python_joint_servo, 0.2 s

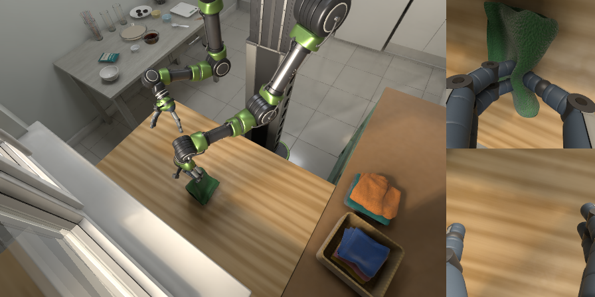R joints 27 -10 118 53 -112 51, 449 -255 952, 50 18 -85, 33 -94 0, 126, tips 0 -75 146, 12 74 147, -12 74 147. L joints -26 23 73 16 -84 120, 565 3 884, 1 34 -94, 9 -94 -34, 5, tips 0 10 142, 12 -13 145, -12 -12 145. Torso joints 707. Base. Camera 820 407 1833, -40 -35 -85, -57 82 -7
right.servo_j([0.463, -0.166, 2.052, 0.919, -1.953, 0.896])
right.gripper.move(0.126)
right.move_thumb(0.000, -0.075, 0.146)
right.move_index(0.012, 0.074, 0.147)
right.move_middle(-0.012, 0.074, 0.147)
left.servo_j([-0.449, 0.400, 1.280, 0.281, -1.465, 2.093])
left.gripper.move(0.005)
left.move_thumb(0.000, 0.010, 0.142)
left.move_index(0.012, -0.013, 0.145)
left.move_middle(-0.012, -0.012, 0.145)
torso.move(0.707)
base.move(0.000, 0.000, 0.000)

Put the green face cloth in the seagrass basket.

right.move_index(0.012, 0.073, 0.147)
right.move_middle(-0.012, 0.073, 0.147)
left.servo_j([-0.391, 0.340, 1.457, 0.357, -1.525, 2.083])
left.gripper.move(0.000)
left.move_thumb(0.000, -0.006, 0.135)
left.move_index(0.012, 0.000, 0.140)
left.move_middle(-0.012, 0.000, 0.140)
